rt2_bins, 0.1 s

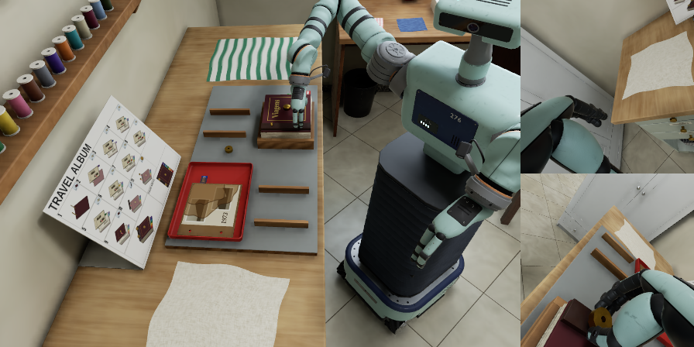R 346 -319 1015, 0 0 -100, 77 64 0, 18, tips 13 23 104, 20 53 105, 6 54 105. L 497 260 1205, 0 0 -100, -100 0 0, 81, tips 13 10 103, 18 -89 104, 3 -90 105. Base. Camera 903 391 1798, -32 -58 -75, -82 56 -8

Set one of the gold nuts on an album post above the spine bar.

0 128 128 128 128 128 129 246 127 122 131 128 132 129 128 131 130 128 128 128 128 128 128 0 128 128 128 128 128 128 128 128 128 128 128 128
